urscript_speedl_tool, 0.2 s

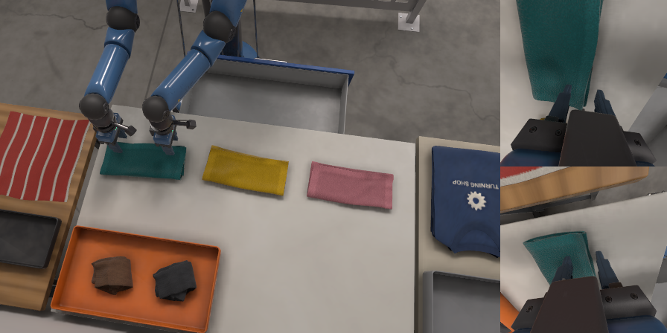R -464 1161 475, -1 100 -9, 14 9 99, 46. L -284 1160 465, -1 100 -9, 14 9 99, 46. Base. Camera 2039, -1 95 32, 100 1 0

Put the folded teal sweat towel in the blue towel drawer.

speedl(in_tool([-0.001, 0.020, 0.062, -0.04, 0.00, 0.00]), a=5) # right
rq_move(131) # right
speedl(in_tool([-0.006, 0.012, 0.059, 0.00, 0.00, 0.00]), a=5) # left
rq_move(131) # left
set_base([0.000, 0.000, 0.00])
